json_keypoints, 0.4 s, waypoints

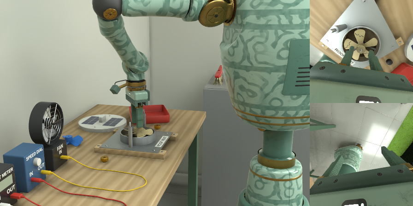R 372 -293 -9, 0 0 -100, 0 -100 0, 110. L 198 445 88, 0 -1 -100, 99 11 0, 42. Base. Camera -1179 735 545, 93 -24 -27, -25 -97 -1
{"right": {"points": [372.3, -293.5, 111.5, 372.2, -228.4, -8.4, 372.2, -358.4, -8.6]}, "left": {"points": [197.6, 445.6, 208.2, 228.6, 448.2, 88.2, 166.8, 441.5, 88.2]}, "base": [0.0, 0.0, 0.000]}

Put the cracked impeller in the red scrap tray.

{"right": {"points": [372.4, -293.6, 111.4, 372.4, -228.5, -8.6, 372.4, -358.5, -8.7]}, "left": {"points": [196.8, 445.2, 186.7, 227.6, 447.3, 66.6, 165.6, 442.3, 66.7]}, "base": [-0.1, 0.2, 0.000]}
